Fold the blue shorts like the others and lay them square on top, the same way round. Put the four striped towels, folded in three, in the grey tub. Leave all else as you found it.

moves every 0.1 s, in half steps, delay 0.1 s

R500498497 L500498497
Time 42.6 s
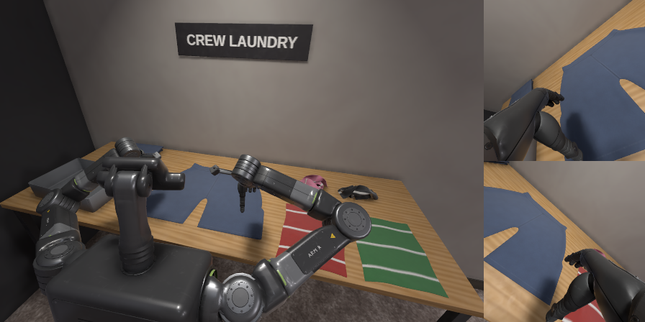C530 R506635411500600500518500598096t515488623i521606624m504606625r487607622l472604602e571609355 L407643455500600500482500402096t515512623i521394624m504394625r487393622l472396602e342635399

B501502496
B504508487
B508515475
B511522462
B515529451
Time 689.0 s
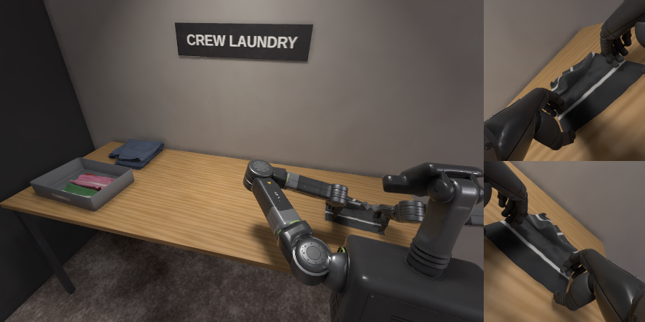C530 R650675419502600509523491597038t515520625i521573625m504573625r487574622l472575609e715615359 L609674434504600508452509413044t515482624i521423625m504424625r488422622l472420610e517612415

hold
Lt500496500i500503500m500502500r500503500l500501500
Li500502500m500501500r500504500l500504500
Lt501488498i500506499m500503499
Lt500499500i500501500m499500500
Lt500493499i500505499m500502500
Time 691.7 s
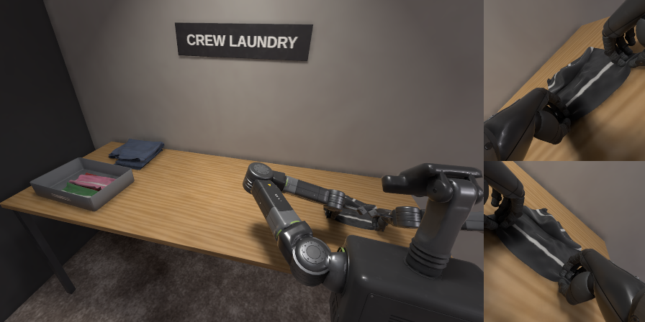C530 R651681420503599510524489596002t517546618i521560623m504565623r487567622l473569609e715619360 L609681436505599509452511413003t517455619i521441623m504434624r488432622l473430610e517616416

R500498500506500500500r500495500l500495500 L500496500505500497500t501490496m500505499r500506500l500506500
R500498503504500498500i500491498m500496500r500496500l500496500 L502498501t501491497i499509498m500503500r500505500l500505500
R500498503504500498500t500507497i500490497m500497500r500496500l500496500 L503500503504500498500i499511498m500502501r500504500l500504500
R500498503506500500500t500506498m500497500r500496500l500496500 L503498503504500498500i499511497m500502500r500504500
R502500501506500500500t500507498i499489497m500497500r500496500 L502498501504500498500t501489496i499512496m500503500r500504500l500503500
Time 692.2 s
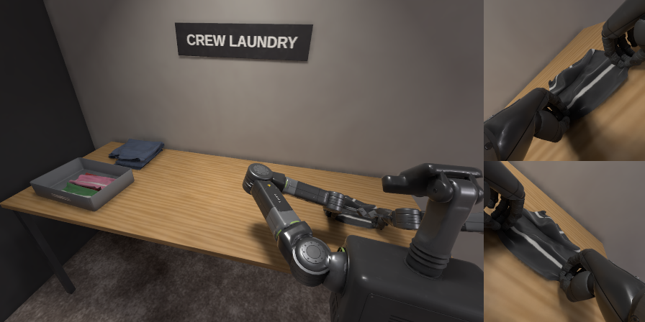C530 R651681421504599515524485596000t517549618i521560624m504559623r487561622l472562609e715619360 L610681437507599513452515414000t516454619i521441624m504441623r488440622l472439610e517617416

R502500501504500498500m500497499l500498500 L502498501505500497500i499512496m500503500l500503500
R503500503504500498500t501512495i499487496m500495499r500498500l500498500 L503498503505500497500t502486494i499514495m500504500r500502500
R502500504504500498500t501513494i499485495r500498500l500497500 L502500504504500498500t502483492i500516494m500505499r500502500l500502500
R502500504507500498500t502515492i499484494m500494498r500498500 L503500503504500498500t503481491i500518493m500505498r500502500l500502500
Rt502518490i499482493m501493497r500497500l500498500 L500500500505500497500t503480490i499519493m500506498r500502500
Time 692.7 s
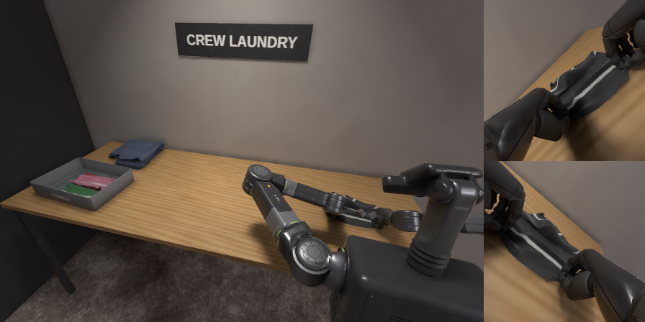C530 R651681422505598519523481595000t517549619i521559625m504557624r487556622l472558609e715620360 L610681438509598517452519414000t516453620i521441625m504444624r488445622l472443610e517618416

R500502497504500498500t502519490m501493497l500498500 L501498498505500497500t503480490r500502500l501502500
R500502497i499481492 Lt503480489i497519492m501507497
Rm500493497 Lt504479489i499520492r500502500l500502500
Rt502519489m500492497r500499500l500499500 L498500499
Ri499480492
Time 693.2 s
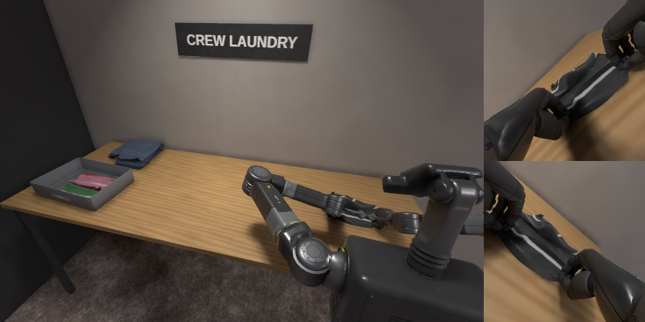C530 R651681423506597522523478595000t517550619i521560625m504557624r487554622l472556609e715621360 L611681438511597520453522415000t515452620i523443625m504444624r488447622l472445610e517619416

Lt503479489m500508497r500501500l500501500
hold
Ri498480492r500499500l500499500
Rt502518490m500492497 Lm501509496r500501500l500501500
Lt503479488i493518492
Ri499479491m501492496
R501502498500500500500t503519489r500499500l501499500
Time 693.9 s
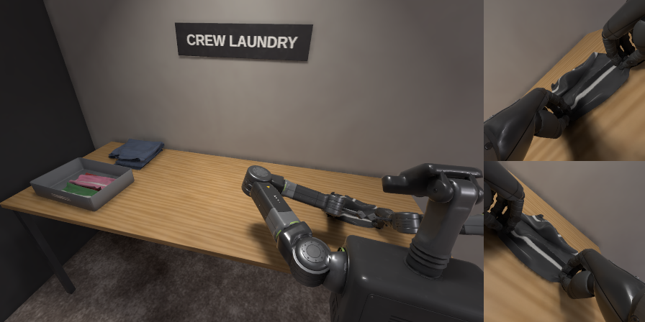C530 R651681423506597522523478595000t516552619i520559626m503555625r487552622l472554609e715621361 L610681438511597520453522415000t516450620i528446625m504444625r488449622l472447610e517619416

Rm501492496 Li491516493r500501500l501501500
hold
hold
R501500496 L500496500i493517492
R501496496 L500492500i494518492m500510496
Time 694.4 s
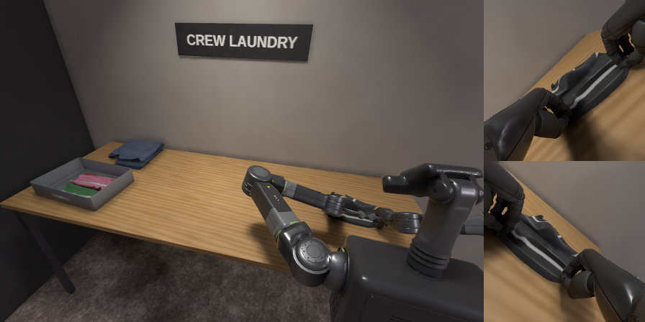C530 R651680423505597522523477595000t514552619i516560626m504555624r487551622l473553609e715621361 L610681438511597519453522415000t515450620i525446625m504444625r488450622l473448610e517619416

R503490497 L500488500
R501486498 L498482499i501520491
R500478497 L497476497t508480489i502521491r500501500
R500474497 L497474497500498500500l500501500
R500472497 L500474497e503480497
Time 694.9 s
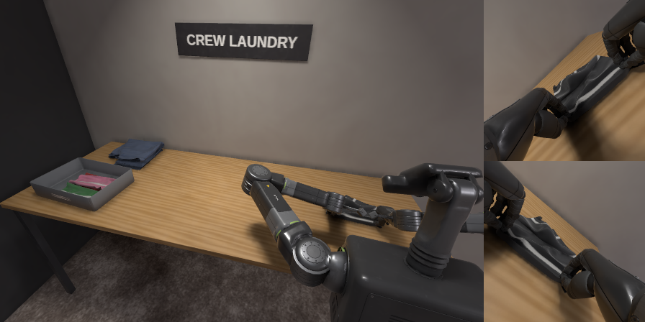C530 R651677423506597522523478595000t514552619i517560626m504555624r487551622l473553609e715619360 L610677438511597519453522415000t513449620i521445626m503443626r488451622l473448610e516617416

R500474497500498500500 L501474498t506479488
R501476498 L501476498
R501482498 L498480499
R500486497 L498486499
R500488497 L500490497
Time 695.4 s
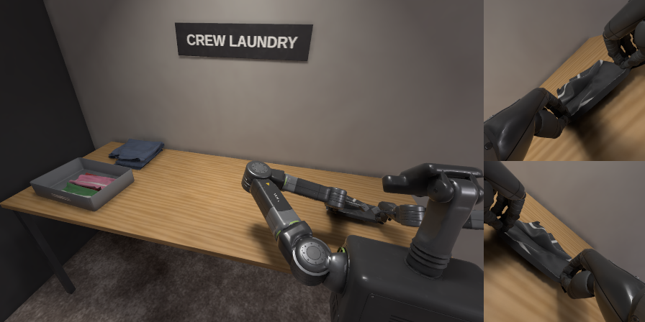C530 R651672423505597522522478595000t514552619i517560626m504555624r487551622l473553609e716616359 L610672438511598519453522414000t513450620i521445626m503443626r488451622l473449610e516613415

L500492497
hold
hold
hold
R502492501 L500492500500498500500
R503484503502498501500 L502484501
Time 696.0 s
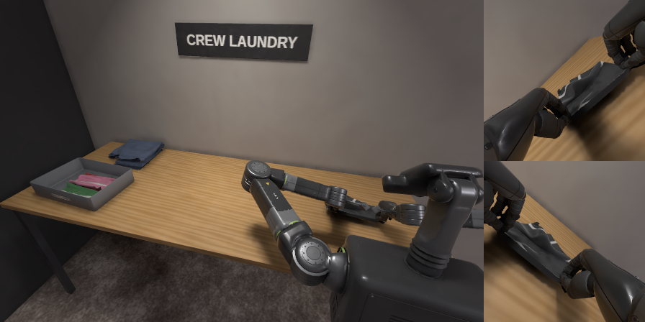C530 R651671422505597522522478595000t514552619i517560626m504555624r487551622l473553609e716615359 L610671438511598519453522414000t513450620i521445626m503443626r488451622l473449610e516613415

R507474504502496501500 L504474501501498498500
R509468505502496501500 L507468501501498498500
R509460508502494501500 L509460502500496497500
R511452509503494503500 L507454504500496497500e504474495
R510448506502494501500 L506450502
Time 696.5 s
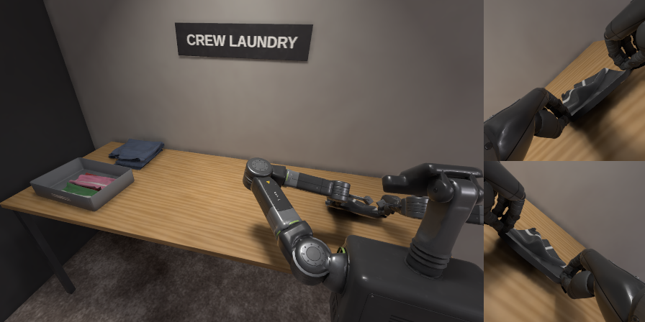C530 R653663425503597523519477595000t514552619i517560626m504555624r487551622l473553609e718613355 L612663439512597520456523413000t513450620i521445626m503443626r488451622l473449610e517610415

R506448505502496501500e503474484 L506448500501498498500
R503450503502498501500e501472487 L501448498
R500448500 L498448499501500498500
R500450497503500500500 L500450497501500498500
R500446497 L500446497504500498500
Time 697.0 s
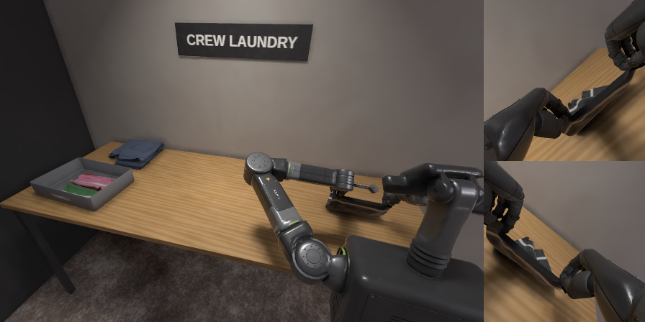C530 R654650426502597524517476596000t514552619i517560626m504555624r487551622l473553609e719606351 L613650439513597520457524413000t513450620i521445626m503443626r488451622l473449610e517603413

R500446494503500500500 L498446496
R500448494 L498448496e499474489
R500448494503500500500 L498446496501500498500e498474487
R498448496 L498448493e498476487
R498448493503500500500 L498450493503500500500
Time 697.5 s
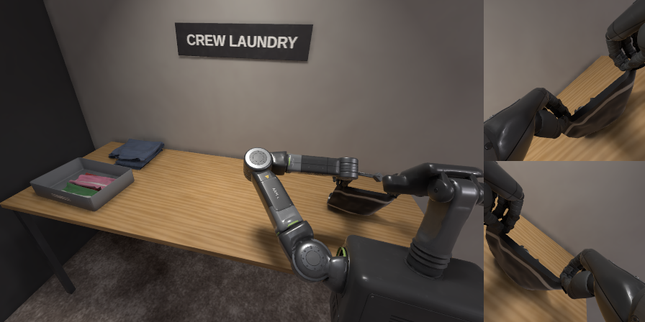C530 R654637425502596527517473595000t514552619i517560626m504555624r487551622l473553609e718600348 L613637439514596522458526413000t513450620i521445626m503443626r488451622l473449610e516597410

R498448493 L498448493504500498500
R498450490501500498500 L497448492
R496448489503500500500 L496450489
R495450488504500498500 L496450486503500500500
R496450483 L495450485504500498500
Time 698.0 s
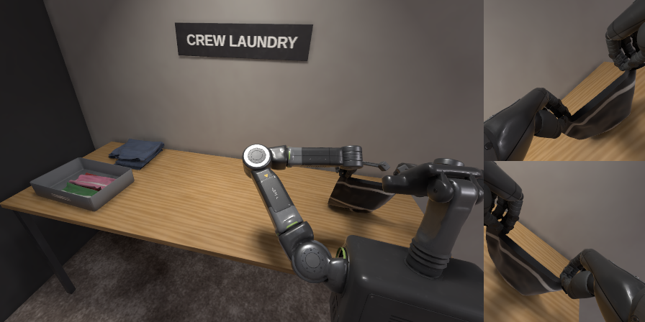C530 R654624423502596529516471594000t514552619i517560626m504555624r487551622l473553609e717595346 L612624437515596524458528414000t513450620i521445626m503443626r488451622l473449610e515593407

R493452481503500500500 L495450482e495478485
R493450481 L493452481
R493452478503500500500e492476488 L493452478503500500500
R494452476e493474483 L493452475504500498500
R493458478503500500500 L493456478
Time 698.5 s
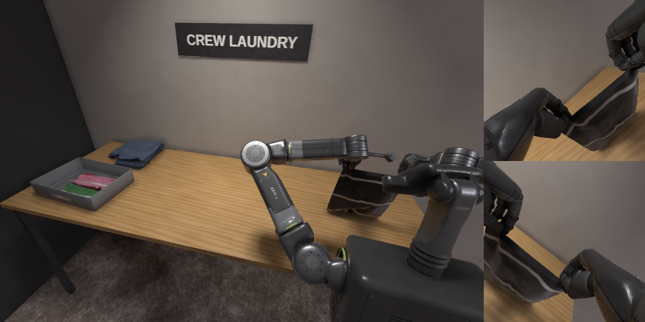C530 R652612419503595531516469594000t514552619i517560626m504555624r487551622l473553609e716590343 L611612432516595527458531415000t513450620i521445626m503443626r488451622l473449610e514587403

R494466479 L493466481
R496474486501500498500 L496474486
R498480490501500498500 L496480489501500498500
R498488493 L498488493
hold
